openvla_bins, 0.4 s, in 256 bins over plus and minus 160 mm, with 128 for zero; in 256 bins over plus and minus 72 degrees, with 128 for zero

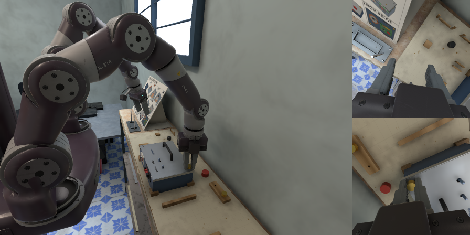R 47 171 631, -7 92 39, -99 -1 -15, 17. L -181 -36 943, 17 80 57, 72 30 -62, 60. Base. Camera 1336, 5 -93 -38

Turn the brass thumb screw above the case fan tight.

128 128 128 125 188 153 75 128 128 128 128 128 128 162 128 128 128
